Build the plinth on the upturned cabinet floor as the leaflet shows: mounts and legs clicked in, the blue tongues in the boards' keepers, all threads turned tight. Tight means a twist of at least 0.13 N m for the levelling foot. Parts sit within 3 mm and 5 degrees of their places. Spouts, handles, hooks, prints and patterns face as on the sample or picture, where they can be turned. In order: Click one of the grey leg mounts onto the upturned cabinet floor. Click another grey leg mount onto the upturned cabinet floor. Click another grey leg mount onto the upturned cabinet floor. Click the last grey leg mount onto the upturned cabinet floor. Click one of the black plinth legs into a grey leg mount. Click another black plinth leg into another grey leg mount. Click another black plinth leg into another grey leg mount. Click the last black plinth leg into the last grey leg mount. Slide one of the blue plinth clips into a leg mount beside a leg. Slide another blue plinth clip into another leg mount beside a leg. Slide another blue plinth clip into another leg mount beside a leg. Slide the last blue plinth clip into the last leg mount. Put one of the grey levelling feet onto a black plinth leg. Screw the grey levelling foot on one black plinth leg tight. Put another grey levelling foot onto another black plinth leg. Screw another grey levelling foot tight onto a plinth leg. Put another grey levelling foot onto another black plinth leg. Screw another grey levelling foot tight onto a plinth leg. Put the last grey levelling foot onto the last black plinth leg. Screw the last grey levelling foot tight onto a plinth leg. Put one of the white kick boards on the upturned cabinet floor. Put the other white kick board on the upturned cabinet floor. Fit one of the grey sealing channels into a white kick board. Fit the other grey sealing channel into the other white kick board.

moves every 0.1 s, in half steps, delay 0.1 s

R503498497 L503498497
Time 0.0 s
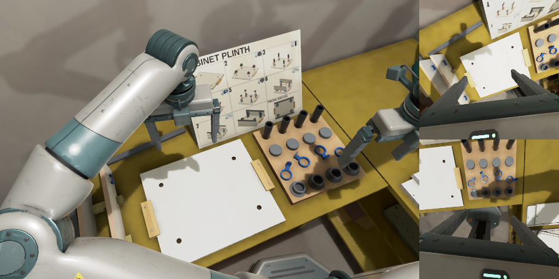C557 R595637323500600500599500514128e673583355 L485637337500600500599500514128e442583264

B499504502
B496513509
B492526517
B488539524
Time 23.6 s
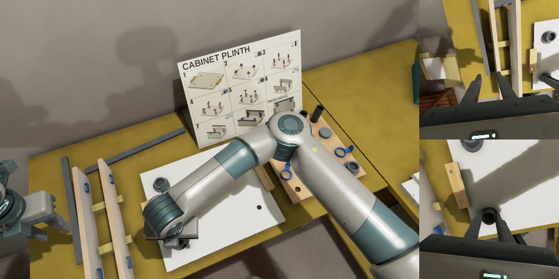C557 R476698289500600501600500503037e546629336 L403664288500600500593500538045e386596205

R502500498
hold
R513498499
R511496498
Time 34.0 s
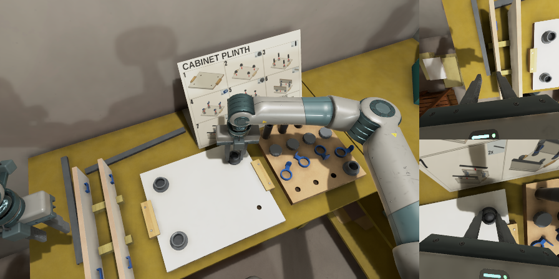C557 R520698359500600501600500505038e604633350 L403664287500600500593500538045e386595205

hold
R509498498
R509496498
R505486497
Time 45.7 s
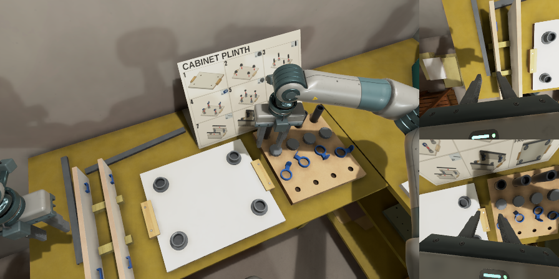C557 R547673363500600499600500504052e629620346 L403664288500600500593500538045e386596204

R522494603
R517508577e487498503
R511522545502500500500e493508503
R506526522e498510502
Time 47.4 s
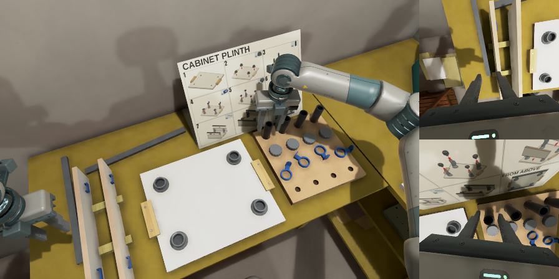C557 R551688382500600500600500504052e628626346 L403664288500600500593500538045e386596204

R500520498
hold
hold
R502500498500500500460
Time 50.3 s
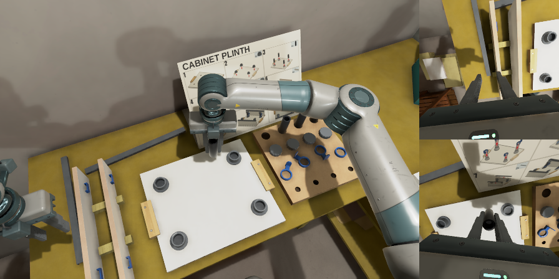C557 R499680355501600500600499504028e586621349 L403664288500600500593500538045e386596204

R377490433
R377492433
R377494433
R379498436
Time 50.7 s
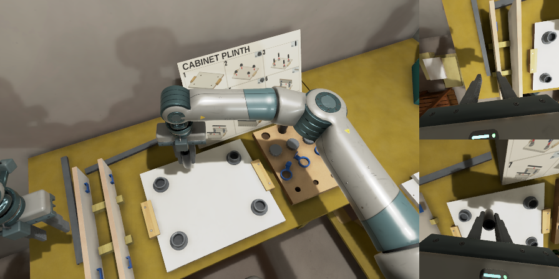C557 R478679345501600499600499504028e565620344 L403664288500600500593500538045e386596204

R392508441
R408516450
R439524467
R467526481
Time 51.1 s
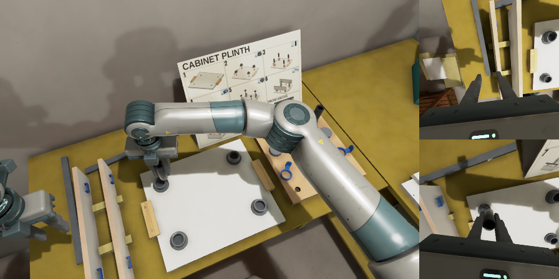C557 R459681335501600500600499504028e544620335 L403664288500600500593500538045e386596204

R489520492
hold
hold
hold
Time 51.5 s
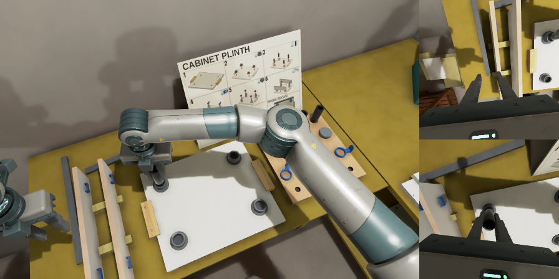C557 R458684334500600500600500504028e543622334 L403664288500600500593500538045e386596204

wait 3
R504496499
hold
R504496499
hold
hold
R502504498
R503510496
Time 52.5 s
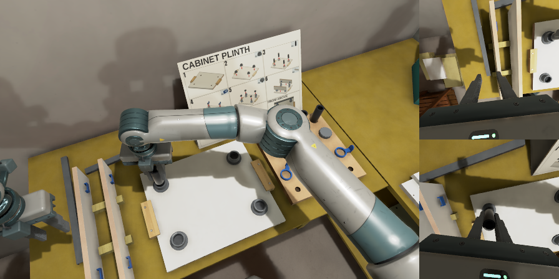C557 R458684334500600500600500504028e543622334 L403664288500600500593500538045e386596204

R503516496
R504518499
R504520499
R504522499
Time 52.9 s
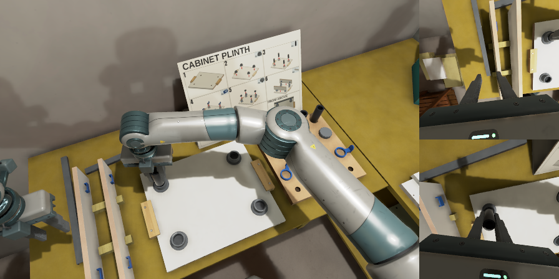C557 R458686334500600500600500504028e543623334 L403664288500600500593500538045e386596204

R502522498
R502520498
R502512498
R502506498
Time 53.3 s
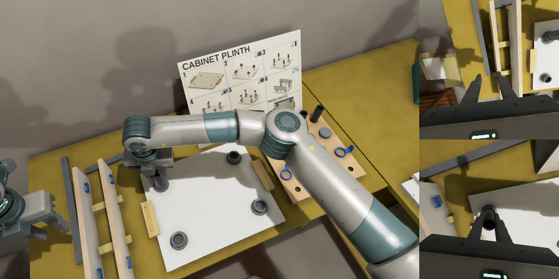C557 R458690334500600500600500504028e543626335 L403664288500600500593500538045e386596204

hold
hold
R502506498
R502514498
R502520498
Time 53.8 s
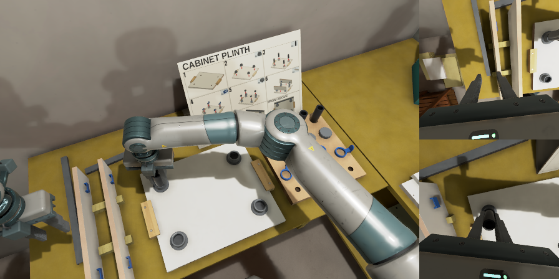C557 R458691334500600500600500504028e543626335 L403664288500600500593500538045e386596204

R504526499
R504528499
hold
hold
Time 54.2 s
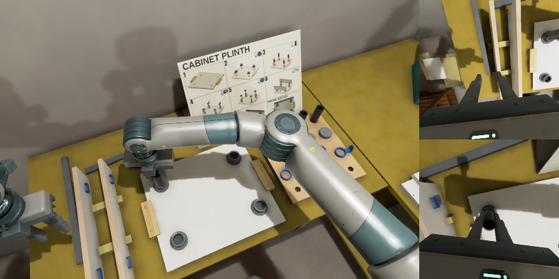C557 R458691334500600500600500504028e543626334 L403664288500600500593500538045e386596204

hold
R502514498
R502502498500500500524
R504498499
hold
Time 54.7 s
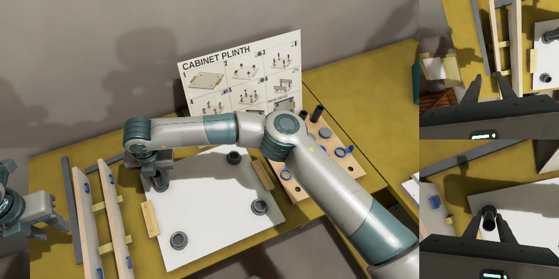C557 R458692334500600500600500504052e543627334 L403664288500600500593500538045e386596204

hold
R505490497
R502484498
R500470500
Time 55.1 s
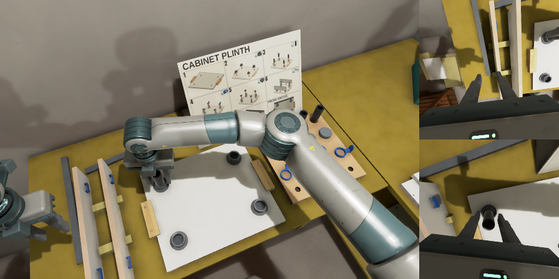C557 R458690334500600500600500504052e544626335 L403664288500600500593500538045e386596204

R500444498
R502422498
R510416500
R519422506
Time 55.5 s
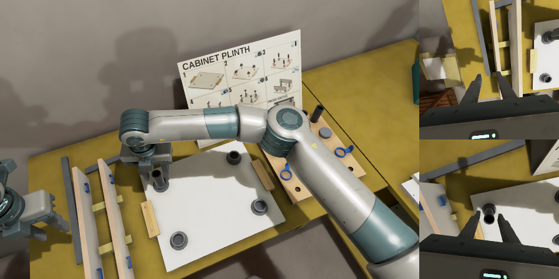C557 R458682334500600500600500504052e543622334 L403664288500600500593500538045e386596204

R547438520
R576452536
R604466548
R621476556
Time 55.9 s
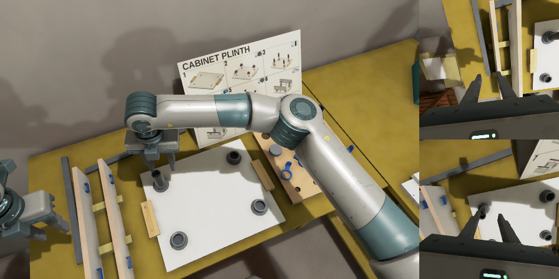C557 R468672339500600500600500504052e553615339 L403664288500600500593500538045e386596204

R627486559
R629492559
R629496560
R631496560
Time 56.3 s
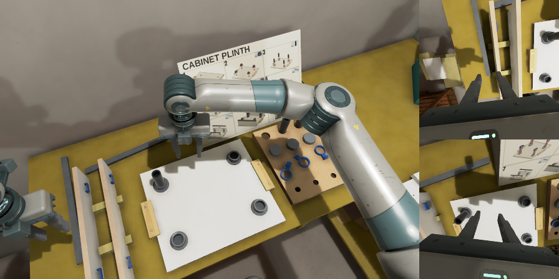C557 R486670348499600500600501504052e568615345 L403664288500600500593500538045e386596204

R631496560
R631496560
R631496560
R631496560
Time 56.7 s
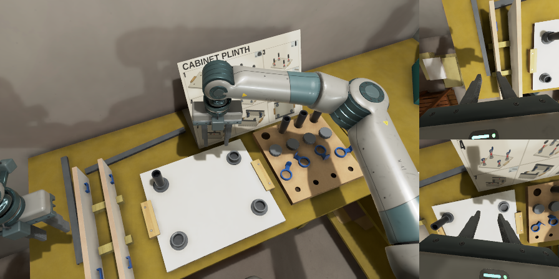C557 R509669359499600500600501504052e593616349 L403664288500600500593500538045e386596204

R630496562
R630496562
R630496562
R631498560
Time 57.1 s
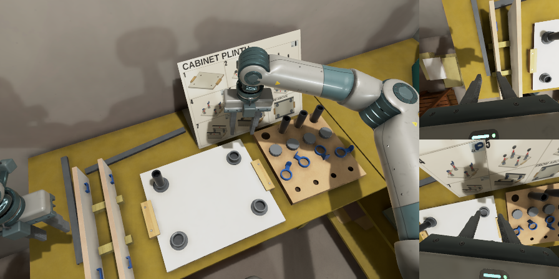C557 R527669368499600500600501504052e607617349 L403664288500600500593500538045e386596204

R631498560e593502485
R631500560e592500480
R631502560
R625508559
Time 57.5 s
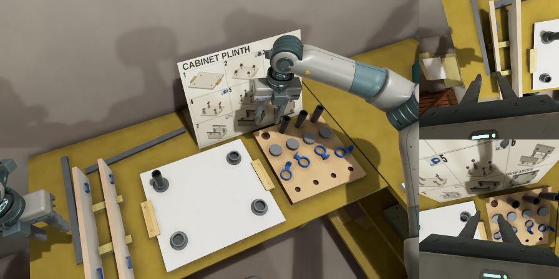C557 R548669378499600500600501504052e624618347 L403664288500600500593500538045e386596204

R608516551
R586526540
R554532524
R529532510
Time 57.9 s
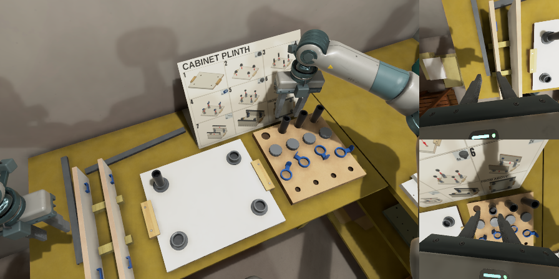C557 R565672387499600500600501504052e636620343 L403664288500600500593500538045e386596204

R510522502
hold
hold
hold
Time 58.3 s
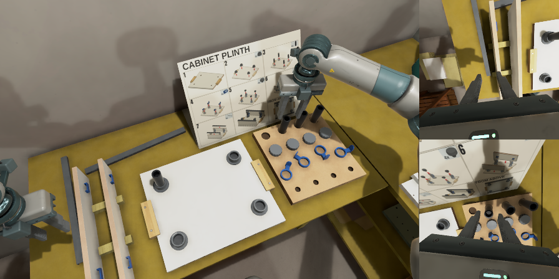C557 R567676387500600500600500504052e639622343 L403664288500600500593500538045e386596204

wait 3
R500500498
hold
hold
R500508498
R498520498
R500542500
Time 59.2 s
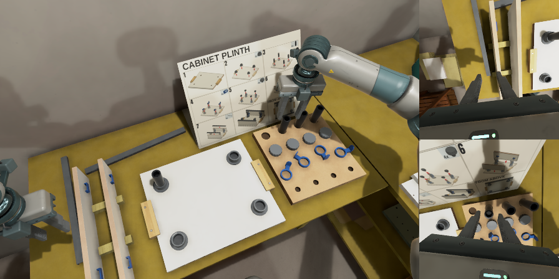C557 R567677387500600500600500504052e639623343 L403664288500600500593500538045e386596204

R500560500
R500568498
R500566498
R502550498
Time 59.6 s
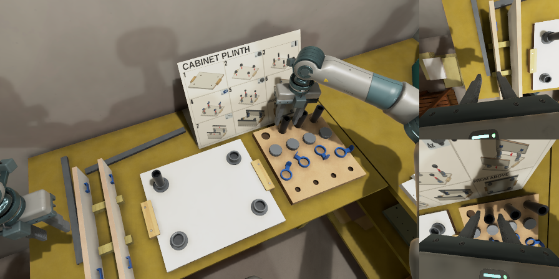C557 R567686388500600500600500504052e639627343 L403664288500600500593500538045e386596204

R500536498
R500520498
hold
hold
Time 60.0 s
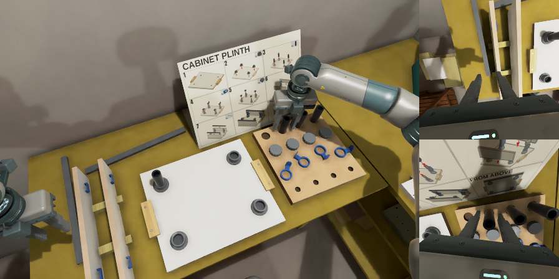C557 R567692388500600500600500504052e639630343 L403664288500600500593500538045e386596204

R502498498500500500460
R502498498500500500460
R502498498500500500466
hold
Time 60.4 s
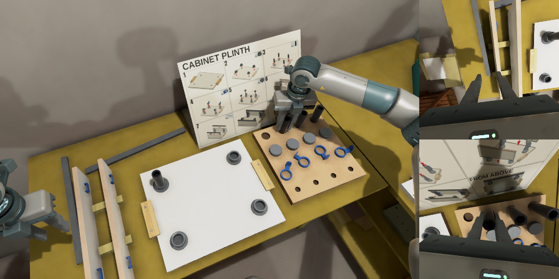C557 R567693388500600500600500504028e639630343 L403664288500600500593500538045e386596204

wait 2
R500484498
R499470496
R487452485
R472442468
R449444442
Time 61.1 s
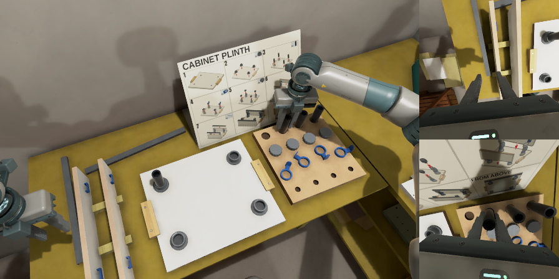C557 R566689387500600500600500504028e639629343 L403664288500600500593500538045e386596204

R427454417e460474514
R413470400
R404480394
R402488392
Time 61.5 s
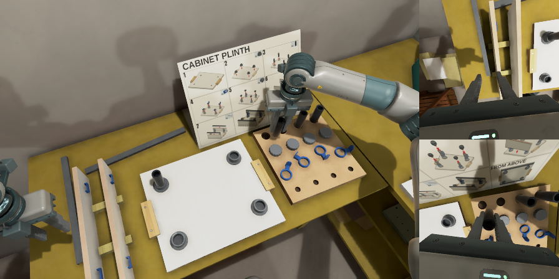C557 R556681376500600501600500504028e634625344 L403664288500600500593500538045e386596204

R402492390
R402494390
R402494390
R402494390e401492516
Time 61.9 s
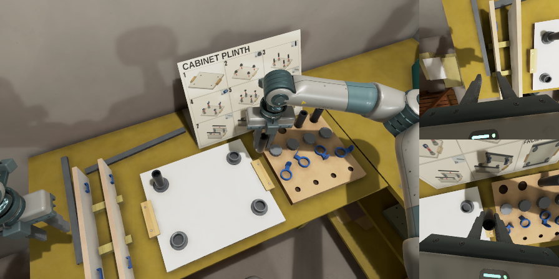C557 R540680358500600501600500504028e623624348 L403664288500600500593500538045e386595204

R402494390e395490513
R402494390e392486508
R402494392
R402494392
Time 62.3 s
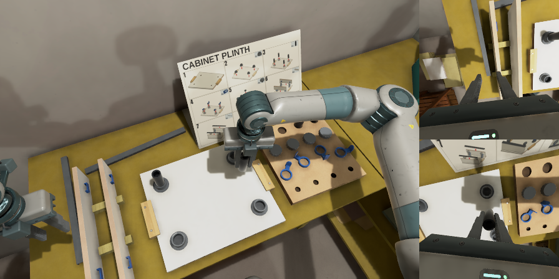C557 R523679341500600500600500504028e607622350 L403664288500600500593500538045e386595204

R402492392
R402494390
R402494390
R402494390
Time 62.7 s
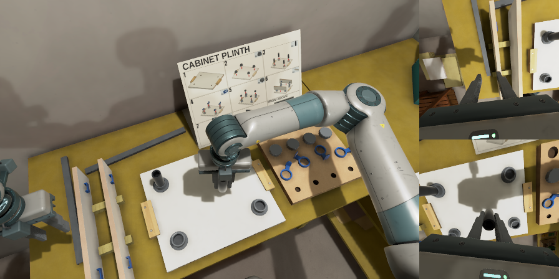C557 R507679323501600500600499504028e586620349 L403664288500600500593500538045e386596204

R402494390
R404496390
R406500393
R414510402
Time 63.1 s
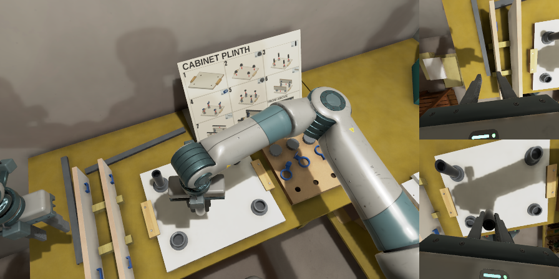C557 R490678305501600500600499504028e565619344 L403664288500600500593500538045e386596204

R426520415
R449526442
R472528468
R491520486
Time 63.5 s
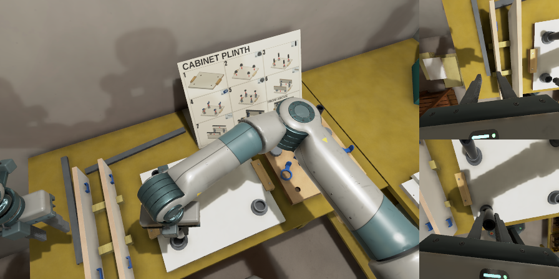C557 R477681291501600500600499504028e548619337 L403664288500600500593500538045e386596204

hold
hold
R502500498
hold
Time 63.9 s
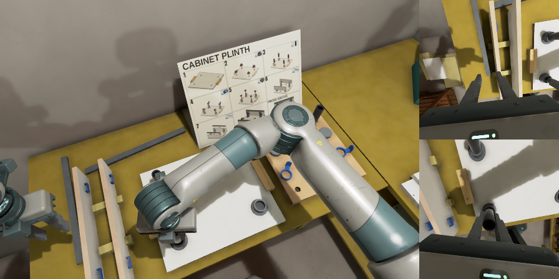C557 R476684289500600500600500504028e546621336 L403664288500600500593500538045e386596204

hold
R502498498
hold
R505504497
R505510497
R505516497
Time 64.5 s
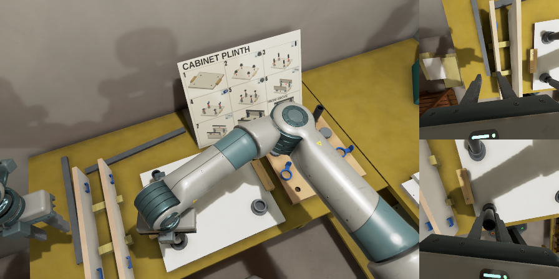C557 R476684289500600500600500504028e546622336 L403664288500600500593500538045e386596204

R504520499
R502522498
R502522498
R502522498
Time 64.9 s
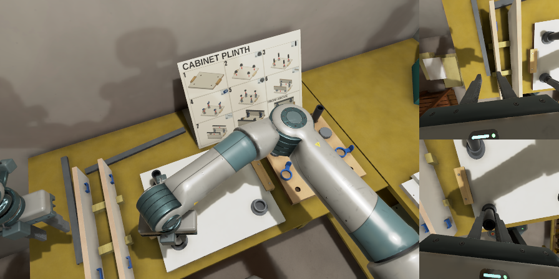C557 R476688289500600500600500504028e546624336 L403664288500600500593500538045e386596204

R502520498
hold
hold
hold
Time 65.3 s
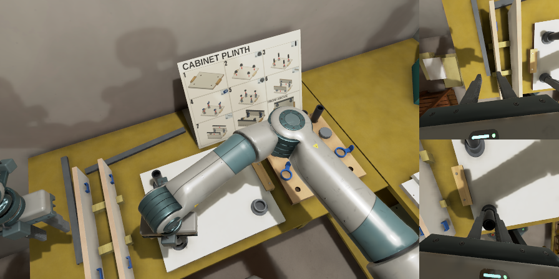C557 R476691289500600500600500504028e546626336 L403664288500600500593500538045e386596204

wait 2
R502506498
R502512498
R502518498
R502524498
hold
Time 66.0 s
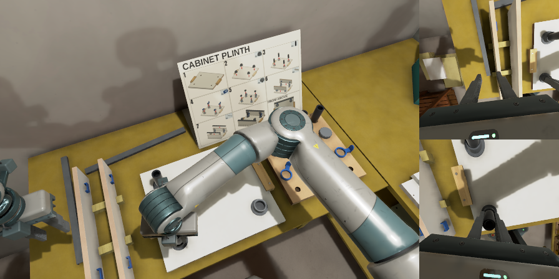C557 R476691289500600500600500504028e546626336 L403664288500600500593500538045e386596204

hold
hold
R502512498
R502502498500500500512
R502500498
